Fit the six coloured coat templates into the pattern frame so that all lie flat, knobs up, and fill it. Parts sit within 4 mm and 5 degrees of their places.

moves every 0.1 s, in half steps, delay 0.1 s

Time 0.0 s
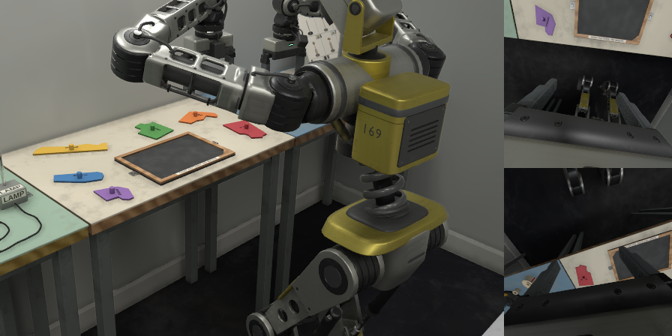C527 R529635646500600500424500436110e595589673 L482624600500600500576500564110e450585537

hold
B504500502
B513500506
B525500511
B538501516
B549501521
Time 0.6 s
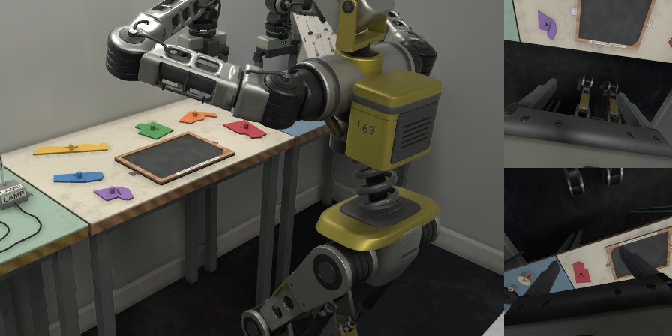C527 R520635652500600500426500433110e585589681 L474624604500600500575500567110e444585541

B557501525
B562501527
B564502528
R498500499 B564502528
B560502526
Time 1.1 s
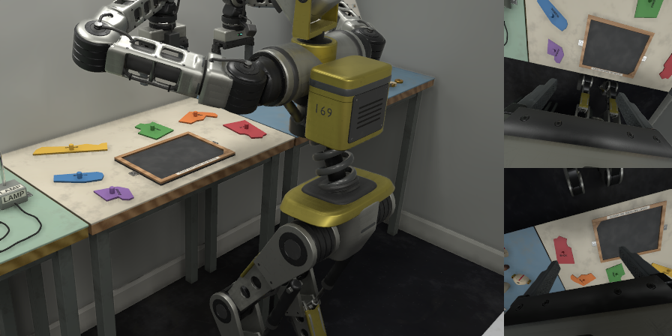C527 R488635671500600500433500426110e551589706 L447624618500600500567500574110e424585552

B554501524
B546501520
B536500516
R503500499 B524500510
B511500505
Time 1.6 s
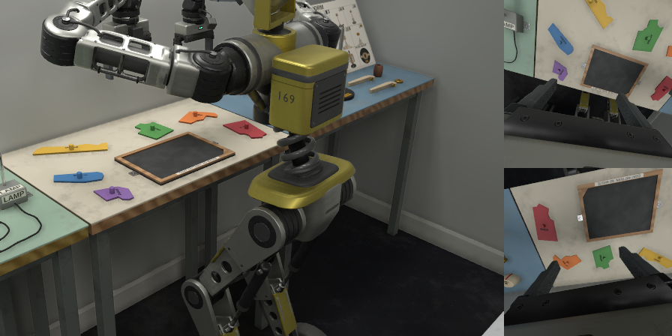C527 R465635682500600500438500422110e525589721 L428624627500600500562500578110e410585559

hold
hold
hold
hold
hold
hold
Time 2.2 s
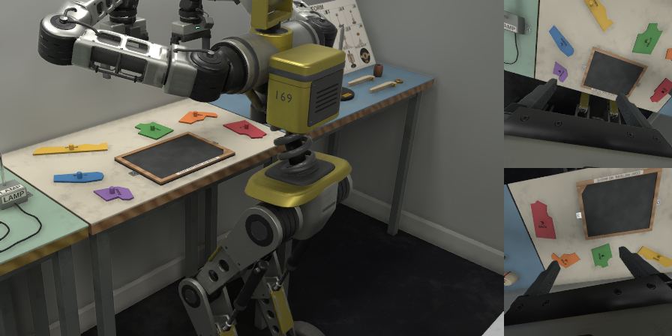C527 R465635682500600500438500422110e525589721 L428624626500600500562500578110e409585559

R495510502500500500460
R487522505500500500460
R472544509500500500460
R461560513500500500462
R451578518
R445588520500498500500
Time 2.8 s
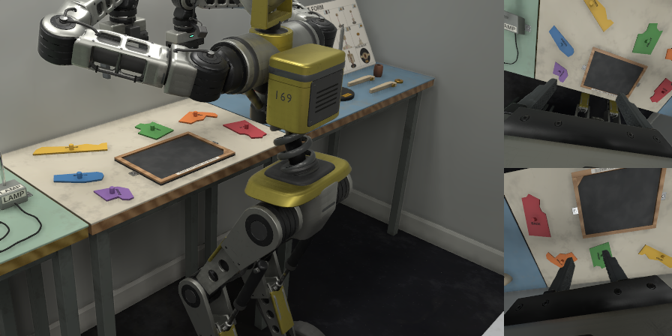C527 R458646684500600500438500422037e519596720 L428624627500600500562500578110e409585559

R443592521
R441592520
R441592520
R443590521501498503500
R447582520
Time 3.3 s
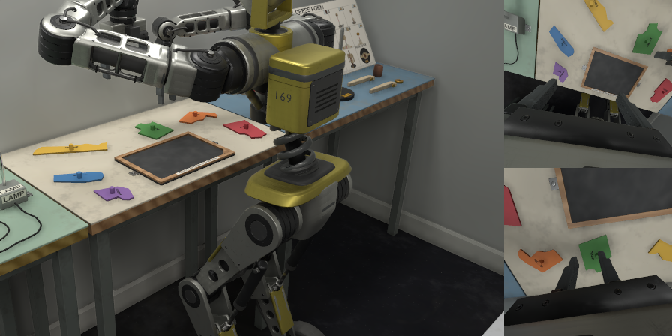C527 R443670689501600499439500421037e508608714 L428624627500600500562500578110e409585559

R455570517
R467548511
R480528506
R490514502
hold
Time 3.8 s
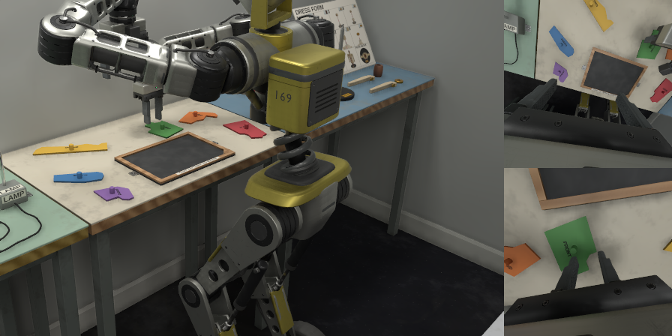C527 R434684692500600500439500421037e502615709 L428624627500600500562500578110e409585559

hold
hold
R509498504
R522498510
R538500517
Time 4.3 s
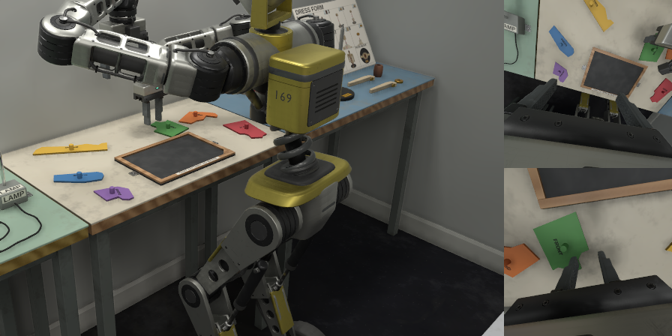C527 R436684693500600500439500421037e505615711 L428624626500600500562500578110e409585559

R550500520501500498500
R545500518
R530502511
R515516506500500500500
R504528502
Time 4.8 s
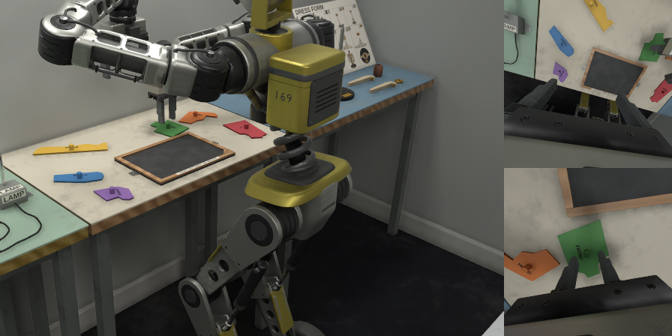C527 R445686697500600500439500421037e513614716 L428624626500600500562500578110e409585559

R500528500
R500518500
R500508500
hold
hold
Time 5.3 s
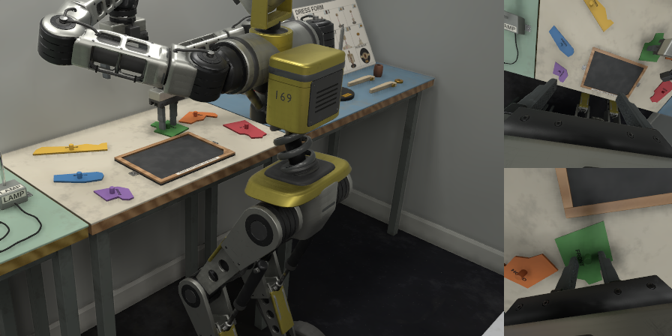C527 R445690697500600500439500421037e512617716 L428624627500600500562500578110e409585559

R500500500500500500463 L500500500500500500460
L500500500500500500460
L500500500500500500460
L500500500500500500460
L500500500500500500467
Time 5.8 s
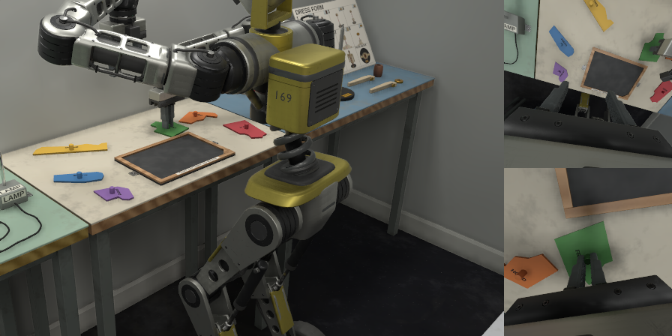C527 R445690697500600500439500421011e512617716 L428624627500600500562500578067e409585559

hold
hold
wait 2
R500492500 L495506502
R500480500 L489516506500498500500
R500464496 L477530512
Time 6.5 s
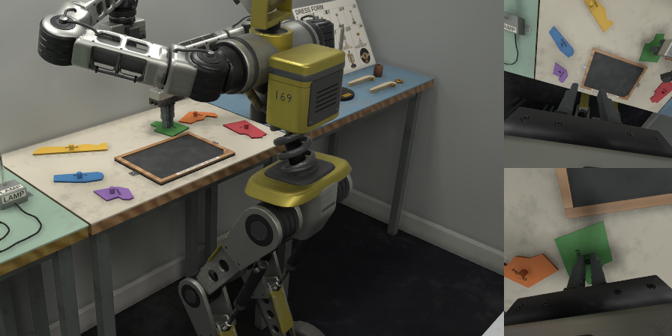C527 R445688697500600500439500421011e512616716 L427625627500600500562500579037e409586559

R503454488500502500500 L469542517500496500500
R509460475500512500500e502474505 L460552522500496500500
R515474461500526500500 L454560525500496500500
R520490445500544500500 L452564525500494500500
R523496434500558500500 L454562525502494501500
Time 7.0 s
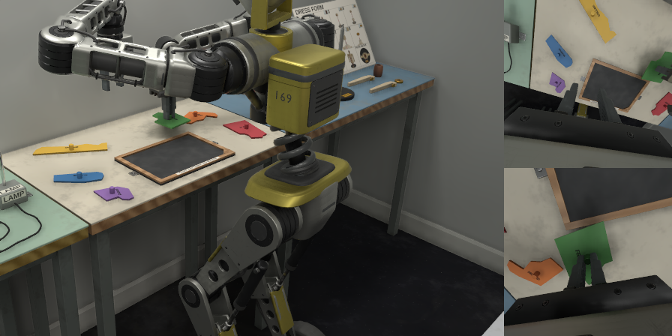C527 R448680689500600501425500433011e513611717 L416639633501600500558500581037e408593562

R523500427500568500500 L454562525502494501500
R524500425500574500500 L451562526
R525500428498576499500 L451562526499494502500
R525500428497578501500 L453562527499494502500e499518526
R525500428499578502500 L454562525502494501500
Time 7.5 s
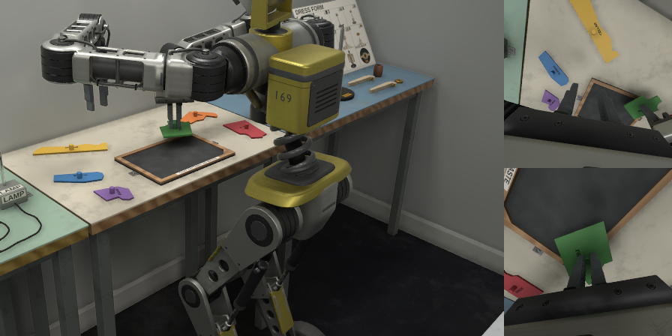C527 R454680670500600500400500494011e510613715 L403656640500600499554500584037e407600568

R526502426500576500500 L452562525502496501500
R523500427500576500500 L452562525500496500500
R523500427500574500500 L454562525500494500500
R524502430500562500500 L453562527502494501500
R522506435500546500500 L454562525501494503500
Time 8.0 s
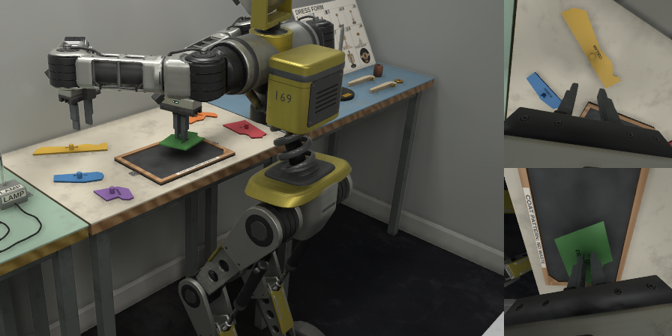C527 R461680650500600501417500556011e503618708 L390673647501600500550500586037e408608578

R518516449498528499500 L457556523
R514526464498514499500 L462546521500496500500
R507526479500506500500 L474532515
R504520491 L485520509502498501500
R502510496 L494508504
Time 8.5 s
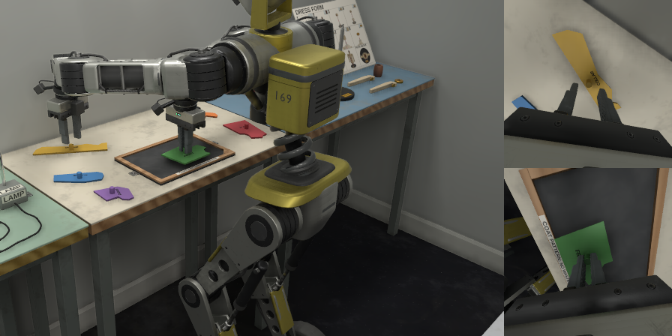C527 R464685642500600500426500567011e499622704 L382684651501600500548500588037e410613586

R500504500 L497502503
hold
hold
R501502498 L502516501
R501506498499500502500 L500530500
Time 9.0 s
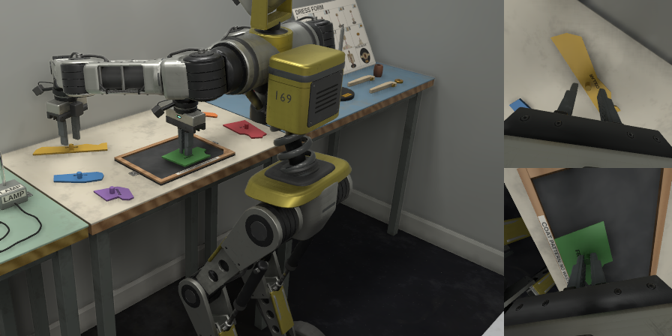C527 R464686641500600500426500567011e499623704 L382686652500600500547500588037e411615587

R501508498 L500530500497500501500
R503510499 L498518499
R503510497
R503508497
hold
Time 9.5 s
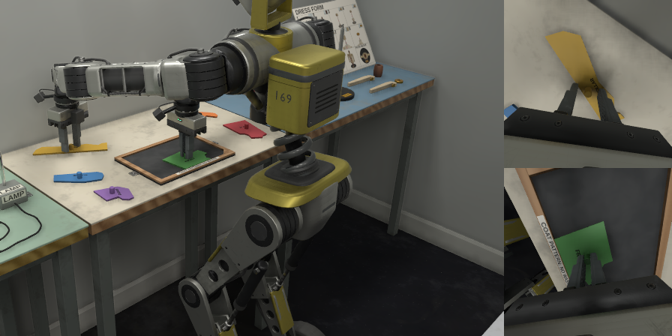C527 R465688641500600500426500567011e500624704 L381690651500600499547501588037e411617589

hold
R500502500500500500526 L500500500500500500463
hold
R500502500
hold
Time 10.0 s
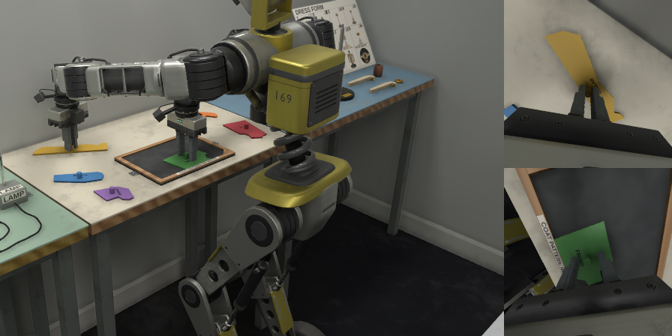C527 R465689641500600500426500567037e500624703 L381690651499600499547501588011e411617589

R500498500
R500490500 L500492500
R499482502 L502480501
R503470503 L504462502
R508466508 L506452501500496500500
R513474519500496500500 L513460499500486500500
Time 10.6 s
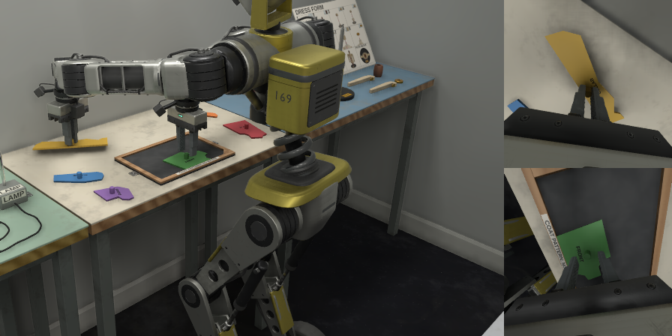C527 R466683642500600500426500567037e500621705 L382683651499600499546501589011e410613587

R520488533500492500500 L523476502501472498500
R530496546500488500500 L531490503501452498500
R537500554500482500500 L536496503500436500500
R540500557500478500500 L540498503500424500500
R540500559500478500500e561480540 L542500503500418500500
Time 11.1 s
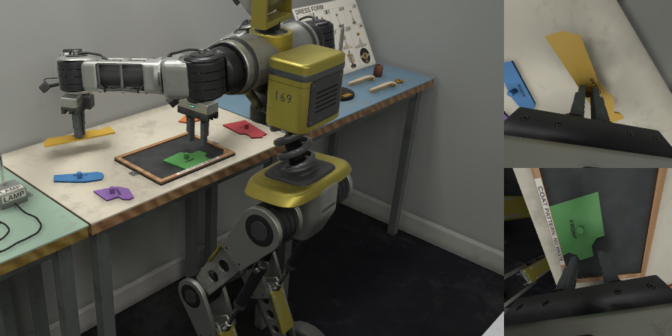C527 R474681654499600500418499557037e512618715 L391680652500600500501500600011e409612584

R540500559501478498500 L540500503500416500500
R540500557501476498500 L540500503500416500500
R540500557500476500500 L541500501500414500500
R540500559500478500500 L542500503500414500500
R540500559500478500500 L542500503500414500500
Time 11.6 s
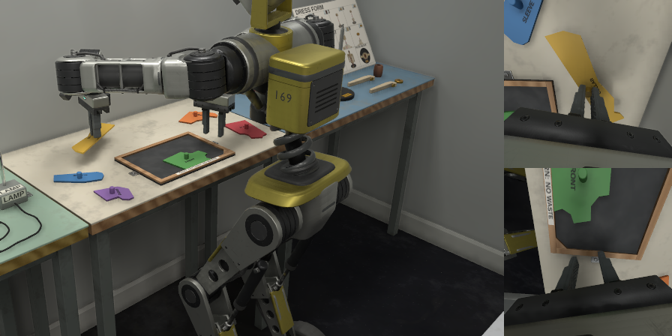C527 R484681669499600500407499538037e531614724 L402680653500600499430500572011e409612582

R540500559501476498500 L542500503500416500500
R540500559501476498500 L540500503500416500500e500496500
R540500559500478500500 L540500503500414500500e500494500
R540500557500478500500 L540500503500414500500
R540500557500476500500 L540500503500414500500
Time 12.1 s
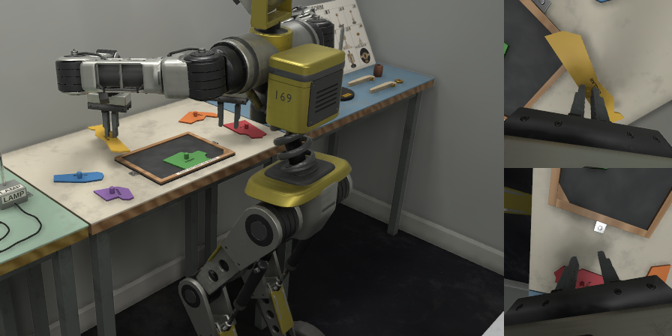C527 R495681685499600500402499517037e552610727 L413680653500600499400500502011e409612583

R540500559501476498500 L540500503500414500500
R540502559501478498500 L542500503500416500500
R536508553500480500500 L542500503500416500500
R531512544500482500500 L541500501500414500500
R521514531500486500500 L541500501500414500500
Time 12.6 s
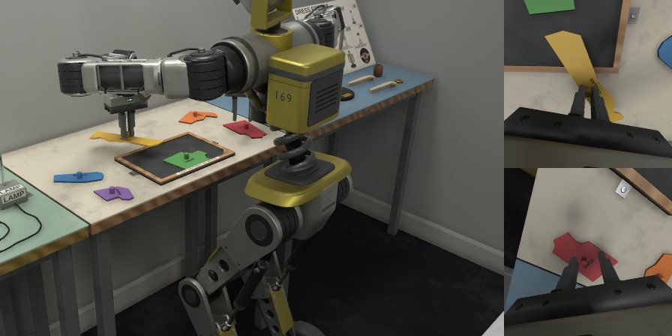C527 R505683700500600500400500498037e570608725 L424680654500600500428500431011e410613584

R513514521503492499500 L540500503500416500500
R507510510 L540500503500416500500
R501504503500500500500 L540500503500420500500
L540502503500432500500
R500500500 L538506504500448500500
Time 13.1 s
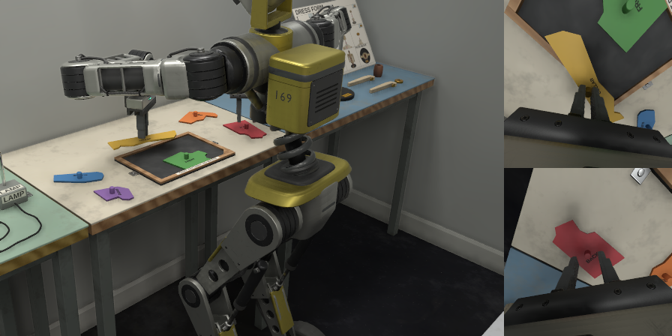C527 R506685702500600500400500494037e572608724 L435680655500600500492500400011e411616587

L530518502500468500500e505506513
L520528500500484500500
L511526500
L504520500
L502510501
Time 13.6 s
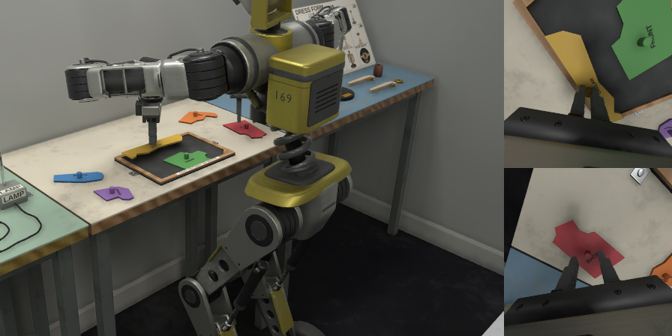C527 R507685702500600500400500494037e572608724 L440686655500600500508500400011e412619590

L500504500
hold
hold
R500514500 L497502501500498500500
R500528500e488500503 L497504501501498498500
R500528500e488500503 L497506501
